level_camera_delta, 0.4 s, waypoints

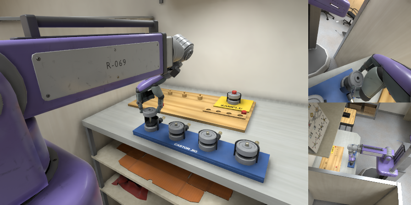R -37 270 583, 0 100 0, -99 0 11, 22, tips 15 16 122, 15 73 123, 7 32 70, -8 29 64, -17 31 57. Base. Camera 365, -3 39 92, 100 7 0

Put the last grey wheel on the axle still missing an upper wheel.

R501506498500500500485t502523495i502478495m500500500r500500499l500500501 B500500500
